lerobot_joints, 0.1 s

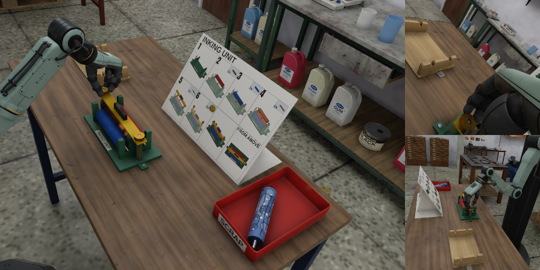R joints 36 9 119 6 -91 -7, 518 -266 113, 1 0 -100, 90 -44 1, 20, tips 13 36 148, 32 77 150, 8 74 149, -14 52 67. Torso joints 704. Camera -377 -648 776, 75 4 -66, 16 -98 12
{"j1.pos": 35.7, "j2.pos": 8.6, "j3.pos": 119.3, "j4.pos": 5.8, "j5.pos": -90.9, "j6.pos": -7.5, "grip.pos": 18, "thumb_x.pos": 12.8, "thumb_y.pos": 36.2, "thumb_z.pos": 148.0, "index_x.pos": 32.1, "index_y.pos": 76.8, "index_z.pos": 150.1, "middle_x.pos": 8.5, "middle_y.pos": 74.3, "middle_z.pos": 148.9, "ring_x.pos": -13.5, "ring_y.pos": 51.7, "ring_z.pos": 67.1, "t1.pos": 704.3}

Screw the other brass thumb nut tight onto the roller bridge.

{"j1.pos": 35.3, "j2.pos": 8.7, "j3.pos": 119.3, "j4.pos": 5.7, "j5.pos": -91.2, "j6.pos": -7.3, "grip.pos": 18, "thumb_x.pos": 14.2, "thumb_y.pos": 35.8, "thumb_z.pos": 148.0, "index_x.pos": 31.9, "index_y.pos": 76.9, "index_z.pos": 149.8, "middle_x.pos": 8.7, "middle_y.pos": 74.9, "middle_z.pos": 148.8, "ring_x.pos": -13.5, "ring_y.pos": 51.7, "ring_z.pos": 67.0, "t1.pos": 704.3}
